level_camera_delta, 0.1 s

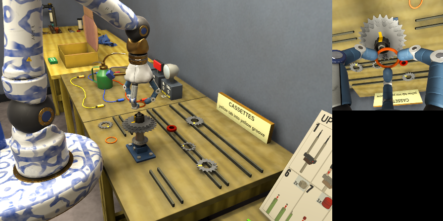R -84 415 836, -1 100 0, 22 0 98, 37, tips 0 -27 132, 23 14 132, -22 13 132. Base. Camera 603, 1 46 89, 100 -2 0

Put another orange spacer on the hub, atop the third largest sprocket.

R500520489499500500485t500505497i493496496m507496496 B500500500
